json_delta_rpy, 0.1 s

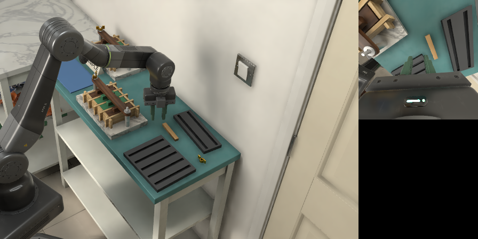R 574 -216 92, 0 0 -100, 73 -69 -1, 30. Base. Camera -471 -981 1234, 63 40 -66, 59 -80 7

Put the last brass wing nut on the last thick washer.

{"arm": {"position": {"x": -1.4, "y": -22.5, "z": -4.1}, "rotation": {"roll": -0.2, "pitch": 0.1, "yaw": 3.6}}}
